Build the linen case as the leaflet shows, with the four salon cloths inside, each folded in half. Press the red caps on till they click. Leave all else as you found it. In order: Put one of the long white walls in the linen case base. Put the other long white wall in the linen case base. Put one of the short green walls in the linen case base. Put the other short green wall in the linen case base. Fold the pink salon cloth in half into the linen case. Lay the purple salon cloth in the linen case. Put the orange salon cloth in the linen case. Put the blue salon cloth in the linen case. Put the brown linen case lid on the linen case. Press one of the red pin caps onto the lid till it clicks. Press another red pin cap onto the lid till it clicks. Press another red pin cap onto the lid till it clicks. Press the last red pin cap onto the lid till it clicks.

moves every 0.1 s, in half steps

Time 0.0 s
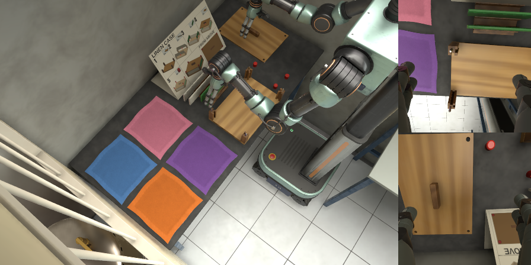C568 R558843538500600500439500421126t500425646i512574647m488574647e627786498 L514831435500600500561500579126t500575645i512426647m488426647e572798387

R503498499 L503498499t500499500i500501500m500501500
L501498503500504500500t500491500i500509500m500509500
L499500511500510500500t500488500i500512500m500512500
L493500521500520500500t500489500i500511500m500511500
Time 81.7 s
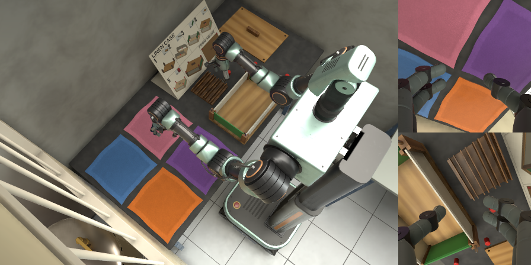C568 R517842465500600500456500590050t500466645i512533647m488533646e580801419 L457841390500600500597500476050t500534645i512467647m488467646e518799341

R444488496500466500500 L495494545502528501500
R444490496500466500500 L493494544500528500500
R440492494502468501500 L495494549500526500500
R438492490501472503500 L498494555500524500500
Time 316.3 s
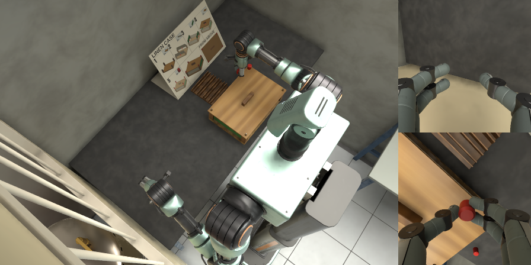C568 R539847471500600501487499599010t500486645i512514646m488514646e599787419 L448824324473592526576538447039t500529645i512472647m488472647e517800258

R454502433498500499500
R454504436
R454504436
R454502436
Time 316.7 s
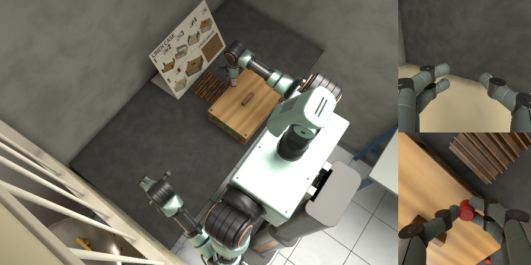C568 R529849458500600500487500599010t500486645i512514646m488514646e593793410 L448824324473592526576538447039t500529645i512472647m488472647e517800258

R452502432
R454502436
R454504433
R455504434
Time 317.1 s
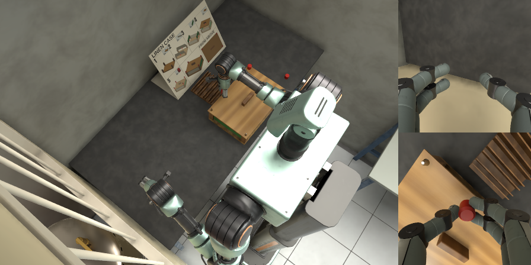C568 R520850444500600500487500599010t500486645i512514646m488514646e584798399 L448824324473592526576538447039t500529645i512472647m488472647e518800258

R453504435
R453504435
R454502436
R462502447
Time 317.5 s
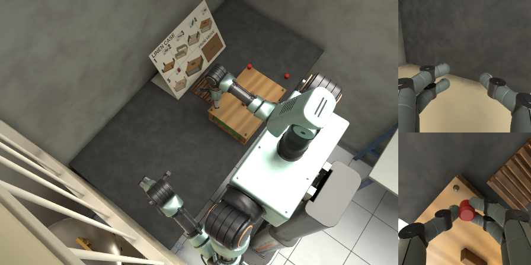C568 R510850432500600500487500599010t500486645i512514646m488514646e575800386 L448824324473592526576538447039t500529645i512472647m488472647e518800258

R474502459
R488500480
hold
hold
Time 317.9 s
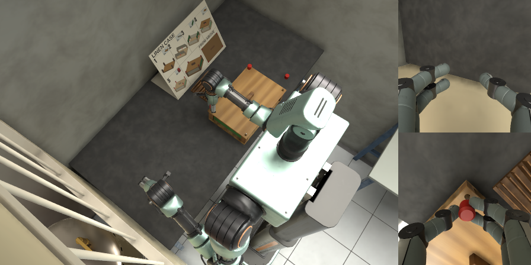C568 R507851428500600500487500599010t500486645i512514646m488514646e571800381 L448824324473592527576538447039t500529645i512472647m488472647e517800258

R503498499
hold
R501502498
R500506500
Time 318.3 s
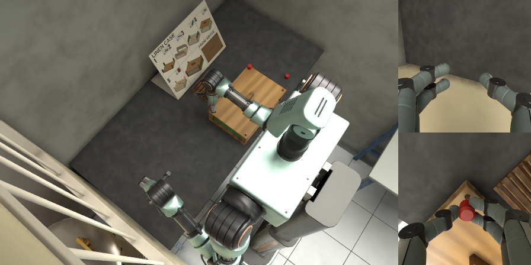C568 R507851428500600500487500599010t500486645i512514646m488514646e571800381 L448824324473592527576538447039t500529645i512472647m488472647e517800258

R502512501
R502514501
R502516501
R502514501497500501500
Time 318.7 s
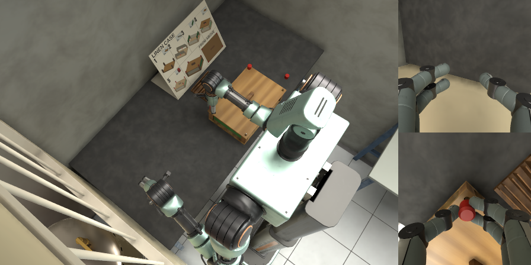C568 R507854428500600500487500599010t500486645i512514646m488514646e571800381 L448824324473592527576538447039t500529645i512472647m488472647e517800258

R502510501
R502508501500500500500
R503508499
R501508498
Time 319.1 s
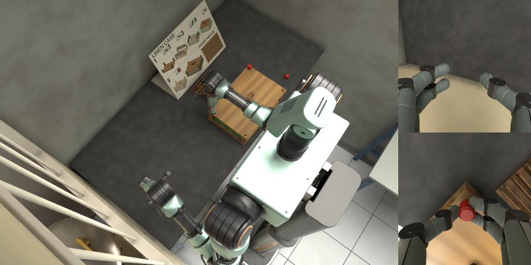C568 R507857428500600499487501599010t500486645i512514646m488514646e571800382 L448824324473592527576538447039t500529645i512472647m488472647e517800258

R503508499
R502506501
R503506499
R501506498
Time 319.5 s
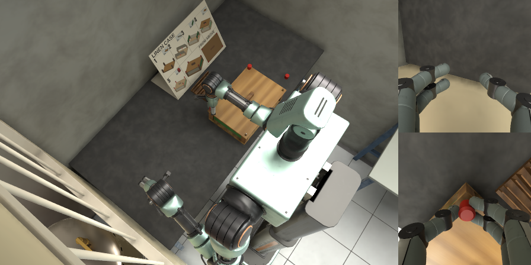C568 R507858428500600499487501599010t500486645i512514646m488514646e571800382 L448824324473592527576538447039t500529645i512472647m488472647e517800258

R501506498
R503504499
hold
hold
hold
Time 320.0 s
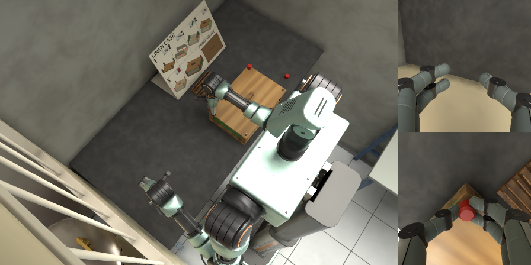C568 R507860428500600499487501599010t500486645i512514646m488514646e572800382 L448824324473592527576538447039t500529645i512472647m488472647e517800258

hold
hold
R502500501
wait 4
R503500499
R503502499
R503504499
hold
R503506499
R503508499
R503508499
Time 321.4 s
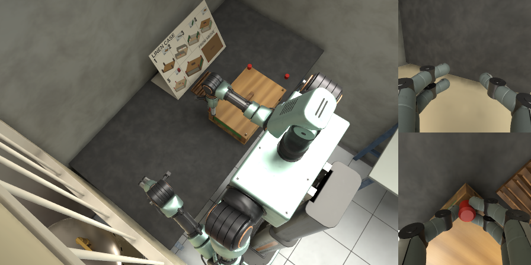C568 R507860428500600499487501599010t500487645i512514646m488514646e571800382 L448824324473592527576538447039t500529645i512472647m488472647e517800258

R503510499
hold
R503512499
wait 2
R503512499
hold
R503514499
R503516499
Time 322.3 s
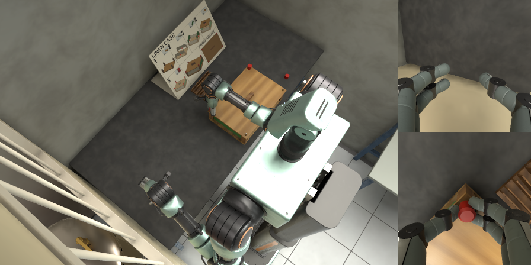C568 R507860428500600500487500599009t500487644i512513645m488513646e571800382 L448824323473592527576538447039t500529645i512472647m488472647e517800258

hold
R503518499
hold
hold
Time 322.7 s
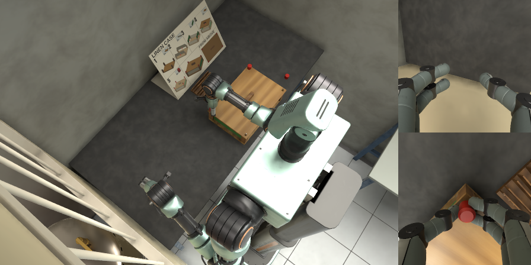C568 R507860428500600500487500599009t500487644i512513645m488513645e571800382 L448824323473592527576538447039t500529645i512472647m488472647e517800258

hold
R503514499
R503512499
R503508499
R503504499
R503500499
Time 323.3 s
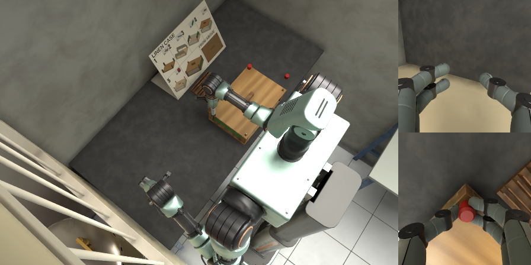C568 R507860428500600499487501599009t500487644i512513645m488513645e571800382 L448824324473592527576538447039t500529645i512472647m488472647e517800258

R503498499
R503496499
R503494499
hold
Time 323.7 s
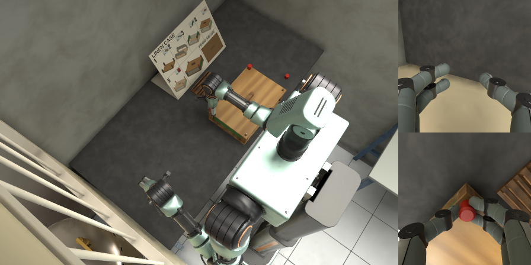C568 R507860428500600499487501599010t500487644i512514646m488513646e572800382 L448824324473592527576538447039t500529645i512472647m488472647e517800258

hold
Rt500513494i500490496m500490496
Rt500499500i500499500m500499500
Rt500499500i500501500m500501500
Rt500498500i500502500m500502500
Rt500497500i500504500m500503500
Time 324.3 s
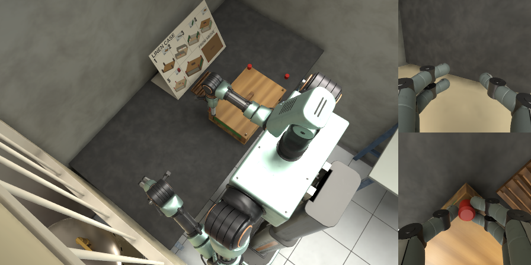C568 R507860428500600499487501599015t500483645i512516646m488516647e572800382 L448824324473592527576538447039t500529645i512472647m488472647e517800258

Rt500492500i500508500m500508500
Rt500488500i500514500m500514500
Ri500510500m500510500
hold
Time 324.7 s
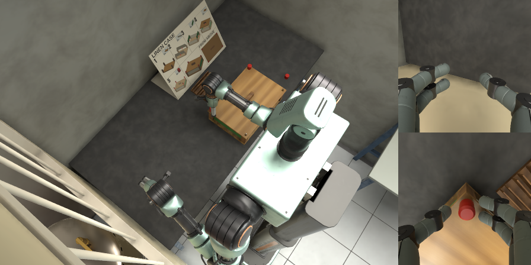C568 R507860428500600499487501599036t500473645i512527646m488527647e572800382 L448824324473592527576538447039t500529645i512472647m488472647e517800258

Ri500501500
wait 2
R503490499
R503480499
R501468498
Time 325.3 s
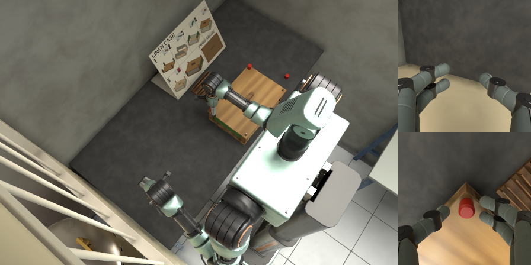C568 R507858428500600499487501599040t500471645i512528646m488528647e572800382 L448824324473592527576538447039t500529645i512472647m488472647e517800258

R504460500
R513462509
R528470519499502497500
R543478529500504496500
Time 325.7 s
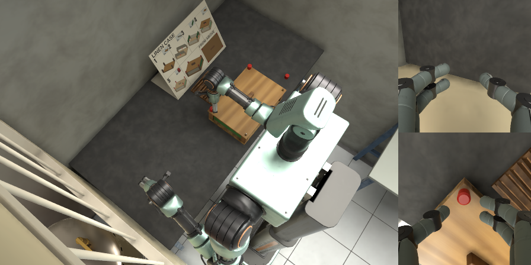C568 R510851430501600499487501599040t500471645i512528646m488528647e573800384 L448824324473592527576538447039t500529645i512472647m488472647e517800258

R555482538500504496500
R560488540500504496500
R560490540501504494500
R563492539501504494500
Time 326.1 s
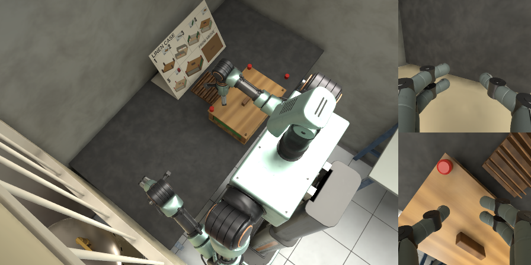C568 R521848438504600499490501600040t500471645i512528646m488528647e583800393 L448824324473592527576538447039t500529645i512472647m488472647e517800258

R566496541500504496500
R572502544500506496500
R572504544500504496500
R572504544500504496500
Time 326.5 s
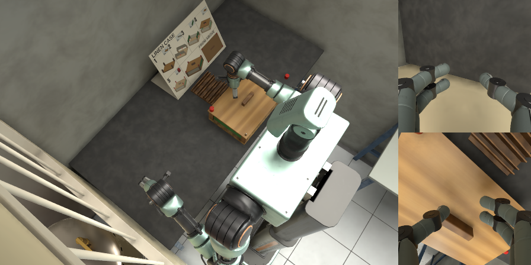C568 R535848448508600499494501600040t500471645i512528646m488528647e595796402 L448824324473592527576538447039t500529645i512472647m488472647e517800258

R574504543500504496500
R574502543500504496500
R573502542501504494500
R572502544501504494500
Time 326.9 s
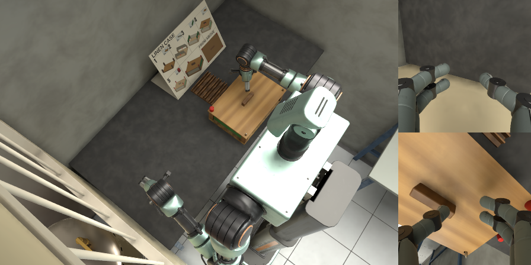C568 R550849457512599499496501600040t500471645i512528646m488528647e608789411 L448824324473592527576538447039t500529645i512472647m488472647e517800258

R570504543502504496500
R574504543502504496500
R574502543500504496500
R573502542500504496500
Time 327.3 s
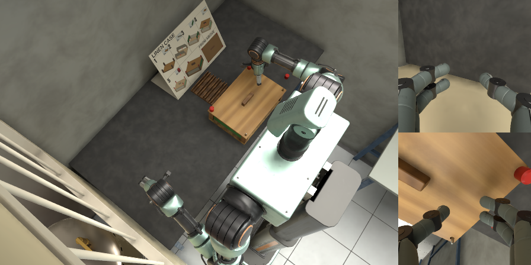C568 R565850466514599499499501600040t500471645i512528646m488528647e618780418 L448824324473592527576538447039t500529645i512472647m488472647e517800258

R572502544500504496500
R571504541501504494500
R572502544501504494500
R571502541502504496500
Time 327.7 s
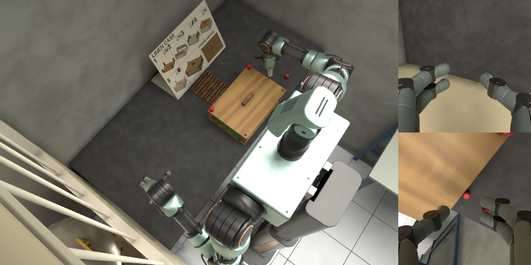C568 R578851474518598499502501600040t500471645i512528646m488528647e624772423 L448824324473592526576538447039t500529645i512472647m488472647e517800258

R571502541502504496500
R569512536
R561520530501502498500
R556526522
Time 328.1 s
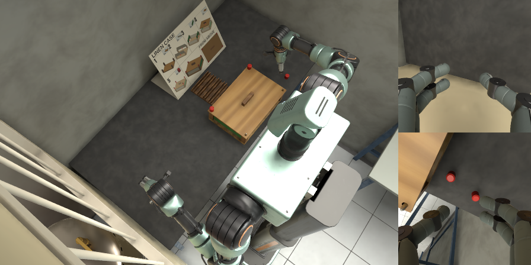C568 R593854484520598499505500600040t500471645i512528646m488528647e627768426 L448824324473592526576538447039t500529645i512472647m488472647e517800258

R553532519
R553534516
R548534516
R533538510
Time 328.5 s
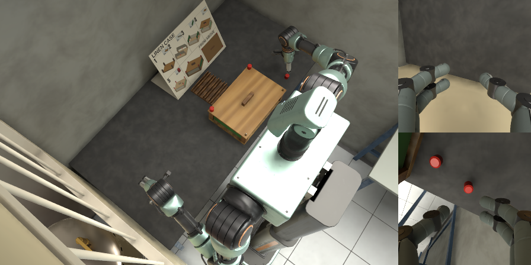C568 R603860488520598499505501600040t500471645i512528646m488528647e625769425 L448824324473592526576538447039t500529645i512472647m488472647e517800258

R516544504
R505544498
R503544499
R503536499
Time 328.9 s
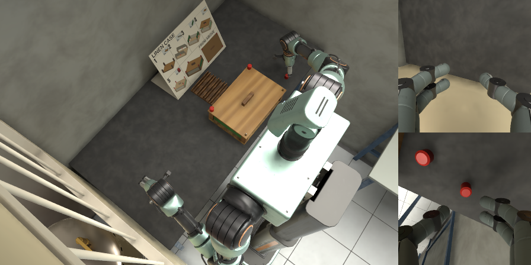C568 R606870489520598498505501600040t500471645i512528646m488528647e618775424 L448824324473592526576538447039t500529645i512472647m488472647e517800258

R503524499
R504512497
hold
hold
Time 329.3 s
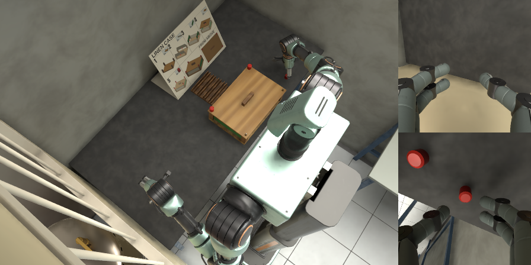C568 R607875489520598499505500600040t500471645i512528646m488528647e615777424 L448824324473592526576538447039t500529645i512472647m488472647e517800258

hold
hold
hold
R499496497
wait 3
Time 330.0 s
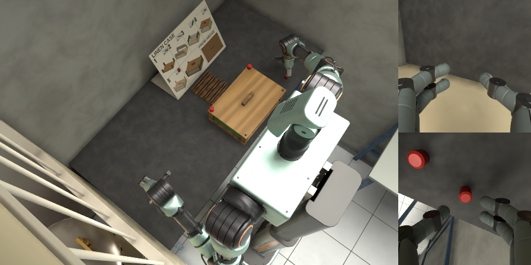C568 R607875489520598499505500600040t500471645i512528646m488528647e615777424 L448824324473592526576538447039t500529645i512472647m488472647e517800258

R499502497
R499508497
R500516496
R501520498501498498500
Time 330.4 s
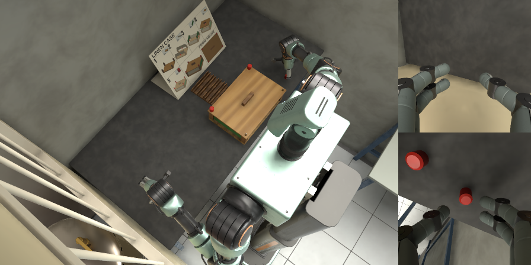C568 R607877489520598499505500600040t500471645i512528646m488528647e613778424 L448824324473592526576538447039t500529645i512472647m488472647e517800258

R502522496
R499522497
R502522496
R500522496
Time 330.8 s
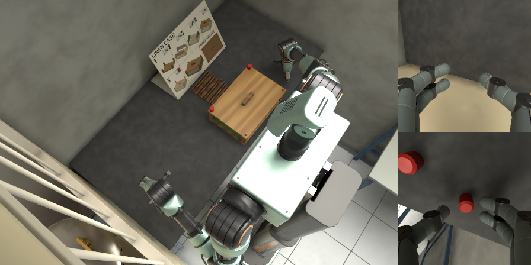C568 R607882489521598499504500600040t500471645i512528646m488528647e608780425 L448824324473592526576538447039t500529645i512472647m488472647e517800258

R500516496
R499512497
hold
hold
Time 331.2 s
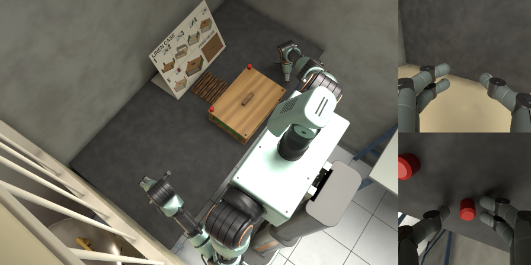C568 R607885489521598499504500600040t500471645i512528646m488528647e603781426 L448824324473592526576538447039t500529645i512472647m488472647e517800258

hold
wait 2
Rt500503500i500496500m500496500
Rt500504500i500495500m500495500
Rm500495500
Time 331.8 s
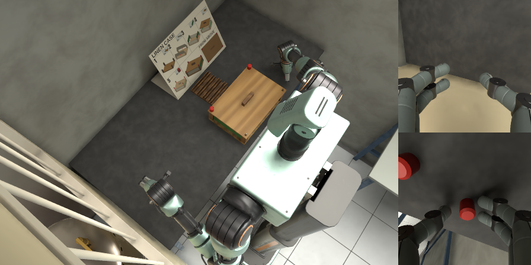C568 R607885489521598499504500600033t500474645i512525646m488525647e604781426 L448824324473592526576538447039t500529645i512472647m488472647e517800258

Rt500504500i500495500m500495500
Rt500504500i500495500m500495500
Rt500504500m500495500
Rt500504500i500495500m500495500
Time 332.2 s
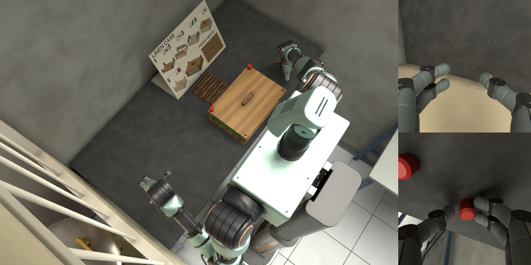C568 R607885489521598499504500600025t500478645i512520646m488520647e604781426 L448824324473592526576538447039t500529645i512472647m488472647e517800258

Rt500504500i500495500m500495500
Rt500504500i500495500m500495500
Rt500504501i500495500m500495500
Rt500504501i500495500m500495500
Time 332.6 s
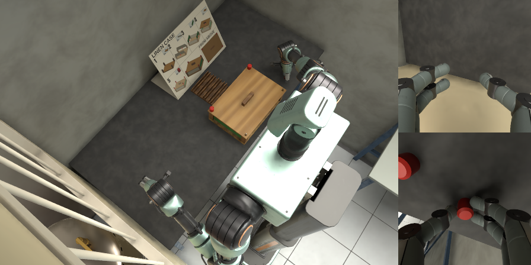C568 R607885489521598499504500600015t500482646i512515647m488515647e604781426 L448824324473592526576538447039t500529645i512472647m488472647e517800258

Rt500499500i500495500m500499500
Rt500505498i500496499m500495498
Rt500516493i500489495m500488495
Rt500524488i500484492m500482492
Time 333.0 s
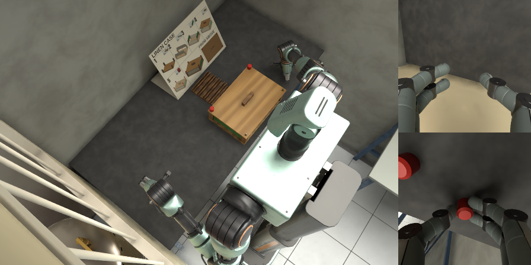C568 R607885489521598499504500600012t500483645i512513646m488513646e604781426 L448824324473592526576538447039t500529645i512472647m488472647e517800258

Rt500519491i500488494m500486494
Ri500487494m500486494
Ri500486494m500485494
Rt500518492
hold
Rt500519492i500485494m500484494
Rt500520491i500484493m500484493
R501490498m500483493
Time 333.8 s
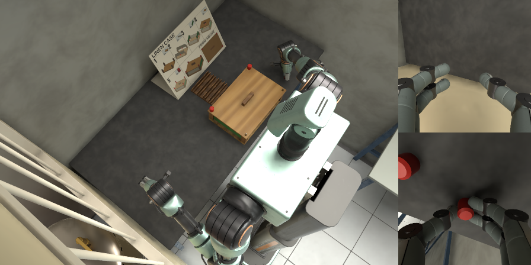C568 R607885489521598499504500600011t500484645i512513646m488513646e604781426 L448824324473592526576538447039t500529645i512472647m488472647e517800258

R501482498t500521490i500483493
R501472498m500482492
R500462496t500522489
R499448493i500482492
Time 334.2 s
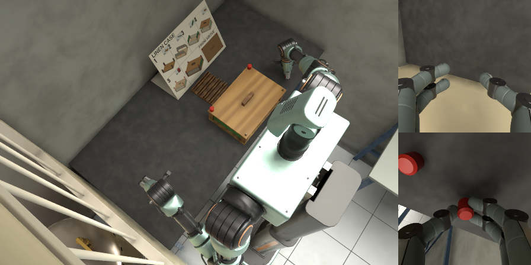C568 R607880489521598499504500600011t500484645i512513646m488513646e610780424 L448824324473592526576538447039t500529645i512472647m488472647e517800258

R499438488501500498500t500523489m500481492
R497432485t500524488i500481491m500480491
R496432487501500498500i500480491
R496432487
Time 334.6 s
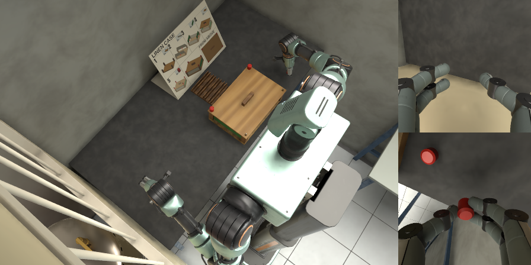C568 R606867487522597500504499600011t500485645i512513646m488512646e624773423 L448824324473592526576538447039t500529645i512472647m488472647e517800258

R495436484
R490450472
R483462459
R479472449
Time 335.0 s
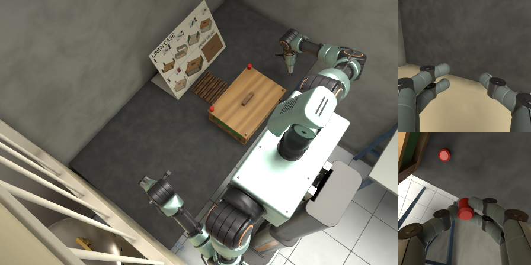C568 R604857482522597500504499600011t500485645i512513646m488512646e633763425 L448824324473592526576538447039t500529645i512472647m488472647e517800258

R480472447
R481476450
R480480451
R482490452
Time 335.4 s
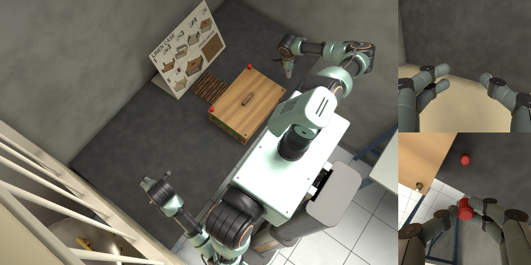C568 R600853472522597500504499600011t500485645i512513646m488512646e637754427 L448824324473592526576538447039t500529645i512472647m488472647e517800258

R485496456
R486498457
R487498460
R485498459
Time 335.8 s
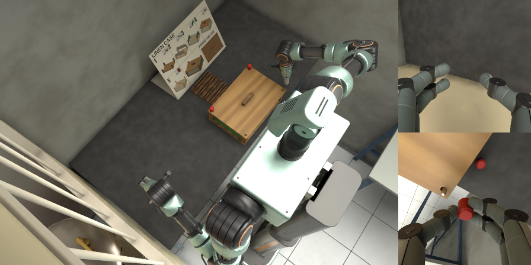C568 R597852463522597500504499600011t500485645i512513646m488512646e639752426 L448824324473592526576538447039t500529645i512472647m488472647e517800258

R485500459
R489500465
R493498474
R497498485
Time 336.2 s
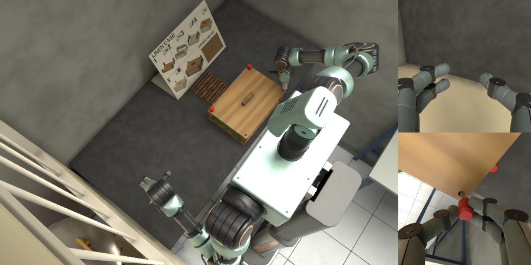C568 R594853457522597500504499600011t500485645i512513646m488512646e640753425 L448824324473592526576538447039t500529645i512472647m488472647e517800258

hold
hold
hold
R501500498
R501504498
